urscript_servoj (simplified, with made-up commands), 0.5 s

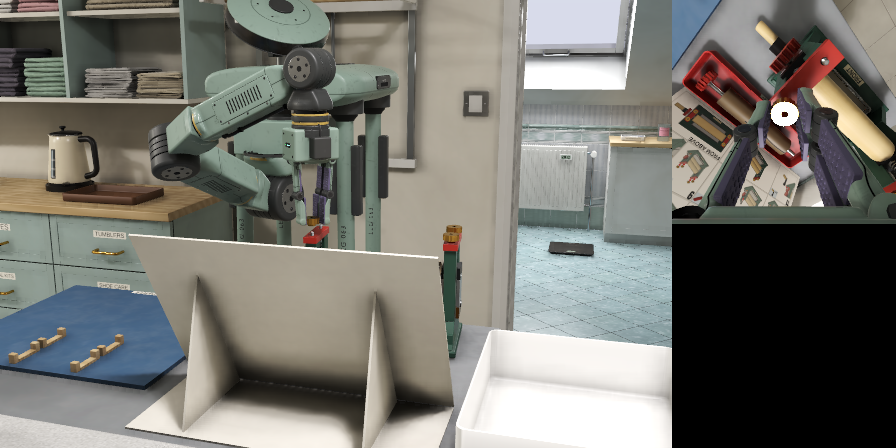R joints 15 111 -65 88 -68 114 -146, 630 257 1091, 0 -1 -100, -74 67 -1, 25. Torso joints 616. Base. Camera 1814 730 1358, -92 -33 -22, -34 94 -1
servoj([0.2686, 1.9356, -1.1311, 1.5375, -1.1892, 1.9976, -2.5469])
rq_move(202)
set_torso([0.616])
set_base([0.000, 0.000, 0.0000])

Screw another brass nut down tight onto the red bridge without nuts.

servoj([0.2699, 1.9226, -1.1340, 1.5510, -1.1967, 1.9913, -2.5696])
rq_move(210)
set_base([0.000, 0.000, 0.0001])
